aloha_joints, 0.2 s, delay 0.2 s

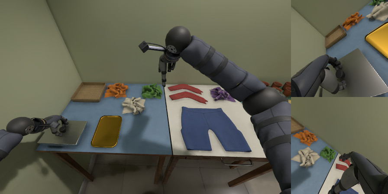R joints 82 24 -61 95 50 -98 57, 606 -76 323, 0 0 -100, 100 0 0, 96, tips 15 -12 123, 24 105 124, 6 106 125, -10 40 70, -21 39 62. L joints -8 61 1 104 49 -55 20, 481 460 56, 0 0 -100, -100 -8 0, 40, tips 15 -19 124, 24 -74 125, 6 -74 126, -10 -41 66, -21 -39 59. Torso joints 718. Base. Head 0 43. Camera 133 1 634, 73 1 -68, 1 -100 0
[-0.133, 1.068, 0.022, 1.822, 0.849, -0.961, 0.354, 0.42, 0.015, -0.019, 0.124, 0.024, -0.074, 0.125, 0.006, -0.074, 0.126, -0.010, -0.041, 0.066, -0.021, -0.039, 0.059, 1.429, 0.416, -1.067, 1.656, 0.871, -1.717, 1.000, 1.00, 0.015, -0.012, 0.123, 0.024, 0.105, 0.124, 0.006, 0.106, 0.125, -0.010, 0.040, 0.070, -0.021, 0.039, 0.062, 0.718, 0.000, 0.000, 0.000, 0.009, 0.754]

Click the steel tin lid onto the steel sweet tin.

[-0.121, 1.077, 0.025, 1.862, 0.844, -1.001, 0.386, 0.47, 0.015, -0.017, 0.124, 0.024, -0.076, 0.125, 0.006, -0.077, 0.126, -0.010, -0.041, 0.065, -0.022, -0.039, 0.060, 1.403, 0.430, -1.070, 1.689, 0.870, -1.694, 0.986, 0.79, 0.015, 0.002, 0.124, 0.024, 0.088, 0.126, 0.006, 0.092, 0.125, -0.010, 0.040, 0.066, -0.021, 0.039, 0.060, 0.718, 0.000, 0.000, 0.000, 0.009, 0.754]
